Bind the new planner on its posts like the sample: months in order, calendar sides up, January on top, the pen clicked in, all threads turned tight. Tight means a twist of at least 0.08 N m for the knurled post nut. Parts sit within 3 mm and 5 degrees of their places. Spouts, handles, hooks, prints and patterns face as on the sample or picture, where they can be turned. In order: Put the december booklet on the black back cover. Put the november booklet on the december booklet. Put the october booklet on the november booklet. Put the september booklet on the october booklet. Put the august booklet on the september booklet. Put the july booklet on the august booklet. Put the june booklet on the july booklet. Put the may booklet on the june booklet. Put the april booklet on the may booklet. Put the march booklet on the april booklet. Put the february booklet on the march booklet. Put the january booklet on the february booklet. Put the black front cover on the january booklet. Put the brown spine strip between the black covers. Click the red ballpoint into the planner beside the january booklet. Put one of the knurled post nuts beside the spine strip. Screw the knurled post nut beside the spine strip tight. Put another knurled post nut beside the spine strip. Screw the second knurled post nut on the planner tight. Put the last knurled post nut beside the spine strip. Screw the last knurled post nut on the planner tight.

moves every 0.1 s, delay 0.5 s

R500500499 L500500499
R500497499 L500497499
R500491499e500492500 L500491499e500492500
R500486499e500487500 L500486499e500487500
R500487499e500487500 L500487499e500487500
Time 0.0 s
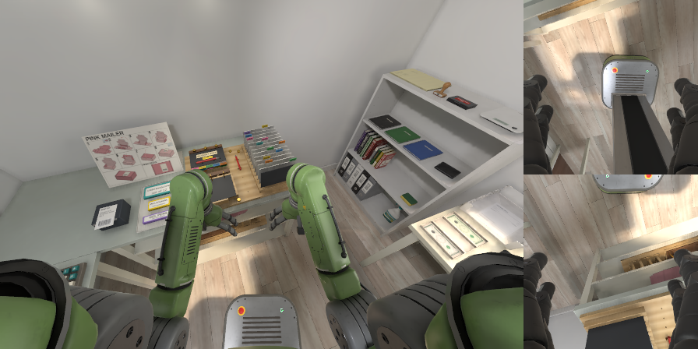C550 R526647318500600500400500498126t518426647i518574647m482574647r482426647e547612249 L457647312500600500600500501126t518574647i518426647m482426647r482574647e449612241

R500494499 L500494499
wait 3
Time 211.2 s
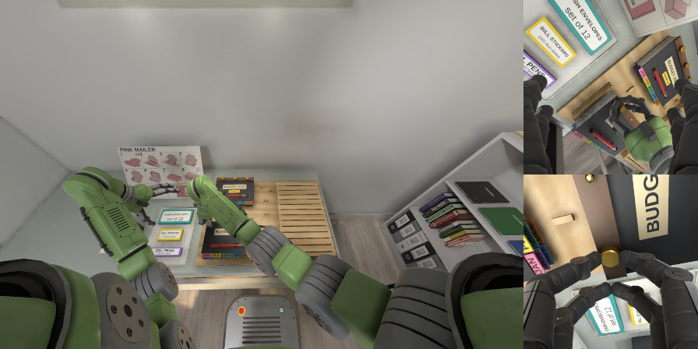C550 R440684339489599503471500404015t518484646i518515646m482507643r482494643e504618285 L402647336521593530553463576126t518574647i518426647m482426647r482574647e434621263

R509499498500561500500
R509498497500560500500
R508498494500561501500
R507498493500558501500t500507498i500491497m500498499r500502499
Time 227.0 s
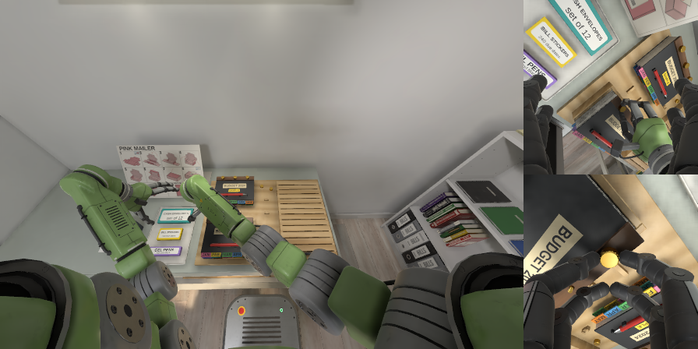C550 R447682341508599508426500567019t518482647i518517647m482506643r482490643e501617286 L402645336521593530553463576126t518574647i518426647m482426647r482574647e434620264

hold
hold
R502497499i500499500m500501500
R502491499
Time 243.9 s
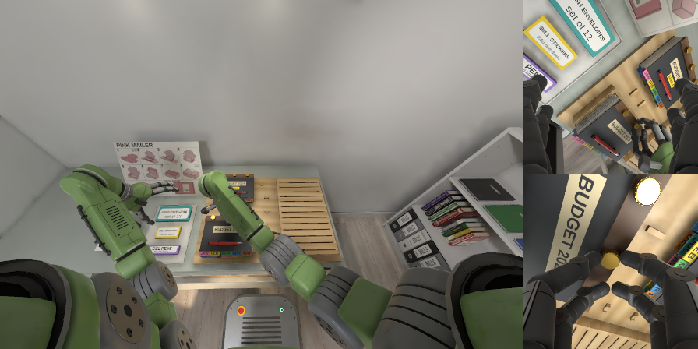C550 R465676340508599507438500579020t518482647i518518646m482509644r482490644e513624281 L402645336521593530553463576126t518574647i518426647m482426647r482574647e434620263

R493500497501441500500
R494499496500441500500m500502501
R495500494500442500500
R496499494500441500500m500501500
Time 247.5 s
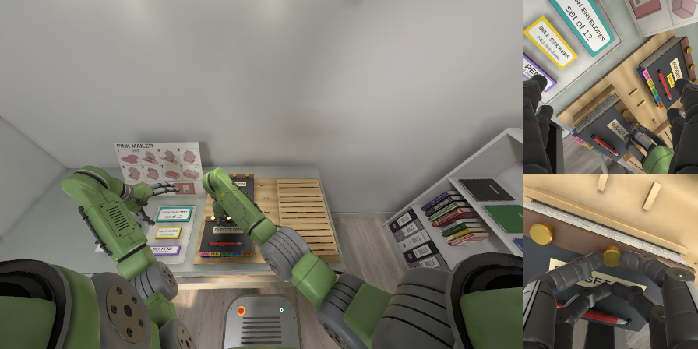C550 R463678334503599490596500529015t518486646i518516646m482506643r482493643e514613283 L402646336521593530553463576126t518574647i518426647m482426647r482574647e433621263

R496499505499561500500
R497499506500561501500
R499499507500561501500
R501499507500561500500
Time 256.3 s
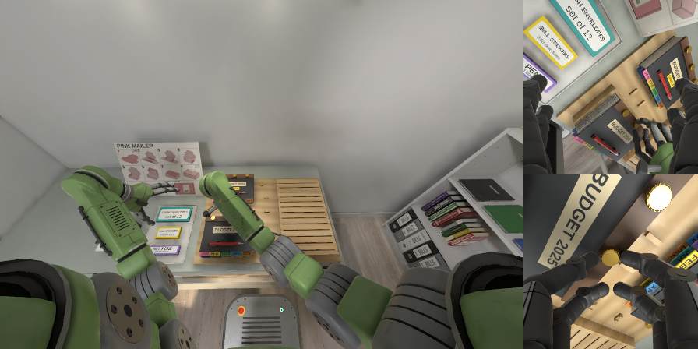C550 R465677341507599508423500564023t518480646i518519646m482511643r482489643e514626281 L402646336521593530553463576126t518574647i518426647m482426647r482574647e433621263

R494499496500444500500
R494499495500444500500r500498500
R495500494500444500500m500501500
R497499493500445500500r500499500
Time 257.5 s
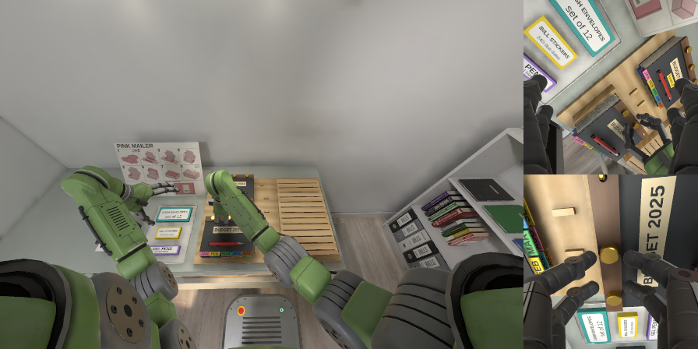C550 R458677337489599498516500401027t519478647i518521646m482522646r482479646e516624281 L402646336521593530553463576126t518574647i518426647m482426647r482574647e433621263

R502502498501492500500t500506500i500494500m500495500r500505500
R498500501500523500500t500501499i500495499m500495500r500505500
R496500503500543501500t500504498i500495498m500496498r500504498
R497500505500553501500t500508497i500490496m500492497r500508497
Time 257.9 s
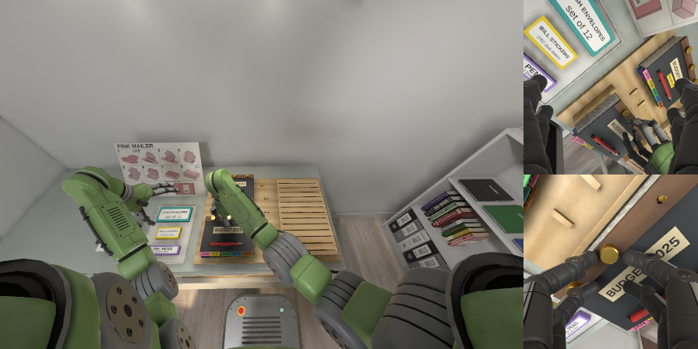C550 R459678334493599492575500434024t519480647i518521647m482521646r482480647e515622282 L402647336521593530553463576126t518574647i518426647m482426647r482574647e433622263

R498499506500556501500t500510496i500487494m500490495r500510495
R499499507500556500500i500488495
R500499506500557500500t500511496i500487495m500494498r500506498
R502499506500556500500
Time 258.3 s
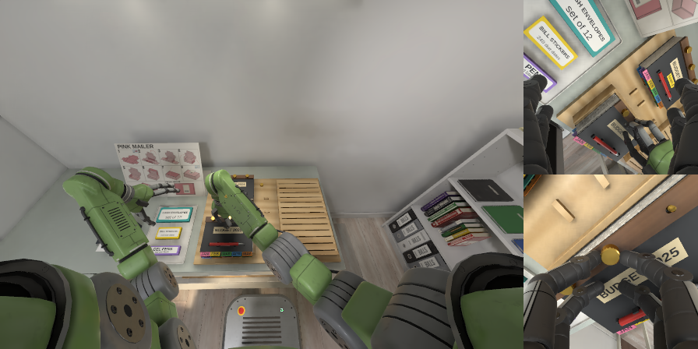C550 R459679334493599492575500434017t519484647i518517647m482515647r482485647e515621282 L402647336521593530553463576126t518574647i518426647m482426647r482574647e433622263

R504499506500556501500r500503499
R505499505500557501500i500488496
R506499504499557501500
R507499503499556500500
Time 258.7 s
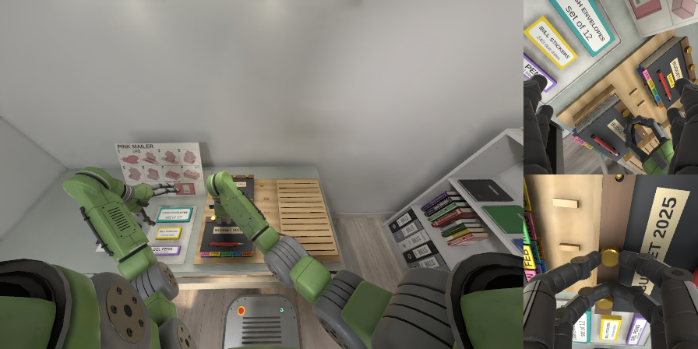C550 R458679338489599501494501400014t519485646i518515646m482507643r482493643e516625280 L402647336521593530553463576126t518574647i518426647m482426647r482574647e433622263

R507499501500550500500
R506499500500541500500
R504499499500524500500
R502499498500509500500
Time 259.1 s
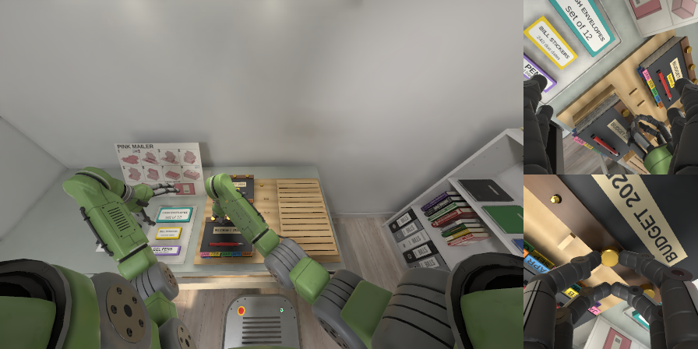C550 R459679341492599508430500428014t518484647i518515646m482506643r482493643e516627279 L402647336521593530553463576126t518574647i518426647m482426647r482574647e433622263

hold
hold
R501499498499505500500
R502499498499511500500
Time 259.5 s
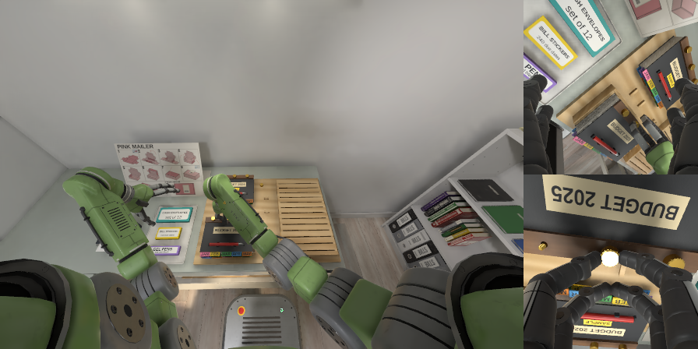C550 R461679342499599511401500488015t518485647i518515647m482506643r482493643e515627280 L402647336521593530553463576126t518574647i518426647m482426647r482574647e433622263

R503499498500514500500
R502499497500513500500
R502499497500508500500
R501499497
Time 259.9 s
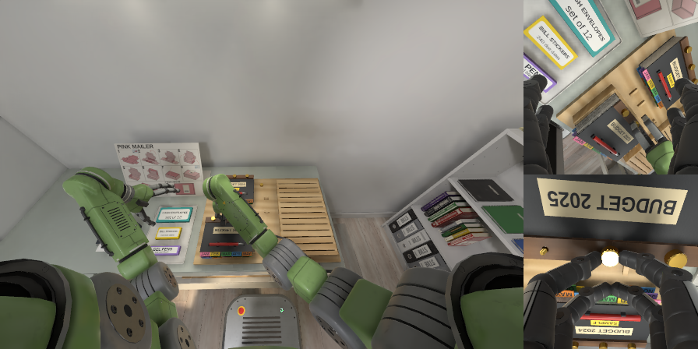C550 R462679342499599511400500492015t518485647i518515647m482506643r482493643e515627280 L402647336521593530553463576126t518574647i518426647m482426647r482574647e433622263

hold
Ri499487495
R501499499500501501500t500512495i499485494m500496498r500505498
R502499499500508501500i499485494m500495498
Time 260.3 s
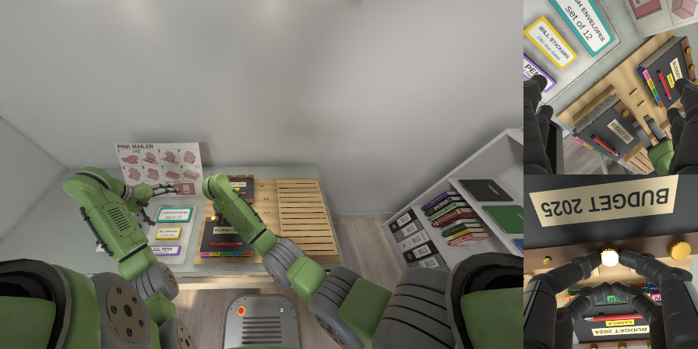C550 R462679342501599511400500509015t518485647i518515647m482506643r482493643e515627280 L402647336521593530553463576126t518574647i518426647m482426647r482574647e433622263

R503499499500516500500i499484493m500494497r500506497
R503499499500520500500t500512495i499484493
R503499499500520500500i499483493r500506497
R503499499500518500500t501513495i499483493m500493497r500507497
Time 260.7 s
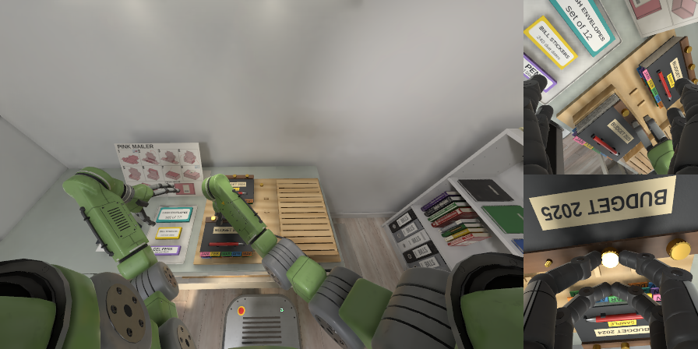C550 R462679342501599511400500510015t518485647i518515647m482506643r482493643e515627280 L402647336521593530553463576126t518574647i518426647m482426647r482574647e433622263

R503499498500516500500t501516493i499480491m500490495r500510495
R503499498500515500500t501518492i499477489m500487493r500513493
R503499498500515500500t500515494i499481492m500489495r500511495
R502499498500512501500t500505499i500493498m500496499r500504499
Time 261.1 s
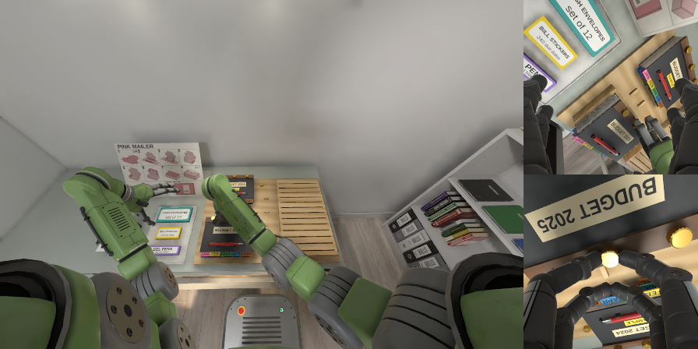C550 R463679342503599511405500531014t518485647i518515646m482506643r482494643e515627280 L402647336521593530553463576126t518574647i518426647m482426647r482574647e433622263

R502499498500509501500t500499500i500501500m500501500r500499500
R502499499500505500500t500499500m500502500r500498500
Rt500498500i500502500m500502500r500498500
R501499499t500498500i500502500m500503500r500497500
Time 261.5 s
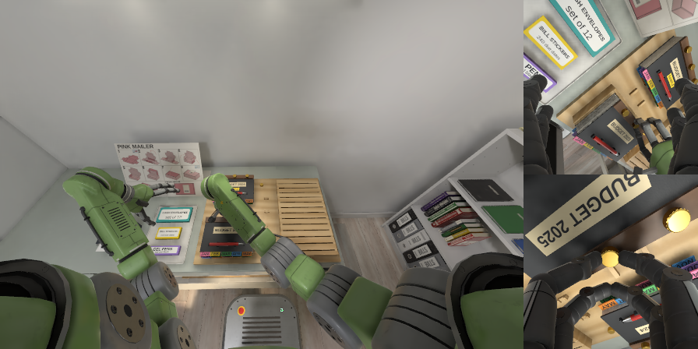C550 R464679342506599510415500552014t518485647i518515646m482506642r482494642e514627280 L402647336521593530553463576126t518574647i518426647m482426647r482574647e433622263

Rt500495499i500505500m500508501r500493501
R501496499499500501500i500505500m500510502r500490502
R501492499498500502500i500503500m500510503r500490503
R502485500496500504500t501499500m500507502r500492502
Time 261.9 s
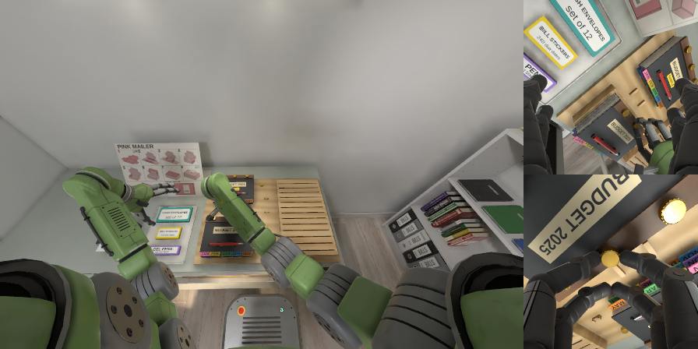C550 R465679342507599509421500561018t518483647i518517647m482507643r482492643e514627281 L402647336521593530553463576126t518574647i518426647m482426647r482574647e433622264

R503480501494497505500m500505502r500495502
R505483505494487503500m500503501r500497501
R508490509496476502500
R511495513499466501500
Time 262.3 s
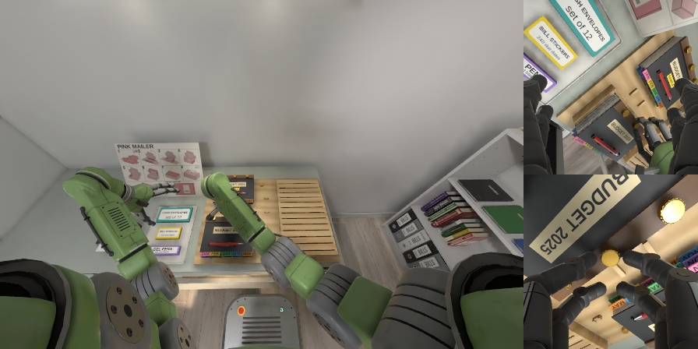C550 R465677342505600507421500561028t518478646i518522647m482517645r482484645e514626281 L402647336521593530553463576126t518574647i518426647m482426647r482574647e433622263

R513498516500458500500r500499500
R514499518500453500500
R514499518500452500500
R514499518501451500500
